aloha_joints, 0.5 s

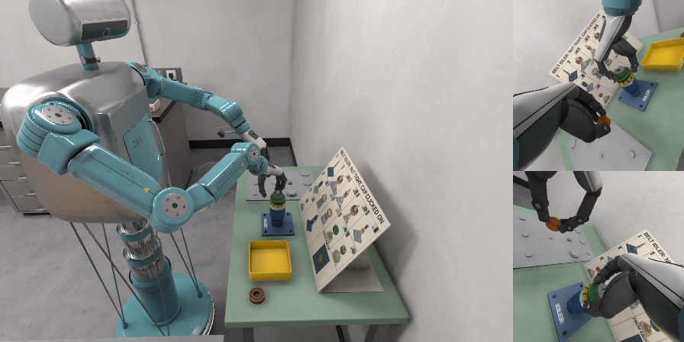R joints 52 14 -61 84 33 -65 26, 524 6 974, 0 1 -100, 84 54 1, 43, tips 16 19 124, 21 75 125, 8 80 126. L joints 55 43 -67 112 39 -68 43, 476 142 1008, 0 0 -100, -92 39 0, 15, tips 15 -31 124, 22 -61 125, 3 -61 125. Torso joints 423. Base. Camera 481 -779 1552, -1 85 -53, 100 -1 -3
[0.965, 0.754, -1.165, 1.961, 0.686, -1.179, 0.746, 0.16, 0.015, -0.031, 0.124, 0.022, -0.061, 0.125, 0.003, -0.061, 0.125, 0.907, 0.237, -1.056, 1.474, 0.577, -1.143, 0.450, 0.45, 0.016, 0.019, 0.124, 0.021, 0.075, 0.125, 0.008, 0.080, 0.126, 0.423, 0.000, 0.000, 0.000]

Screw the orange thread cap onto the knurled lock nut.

[0.967, 0.750, -1.166, 1.959, 0.685, -1.182, 0.747, 0.00, 0.018, -0.055, 0.115, 0.020, -0.044, 0.118, 0.004, -0.053, 0.122, 0.978, 0.186, -1.025, 1.245, 0.645, -1.065, 0.326, 0.43, 0.015, 0.019, 0.124, 0.021, 0.074, 0.126, 0.004, 0.075, 0.125, 0.423, 0.000, -0.001, -0.002]
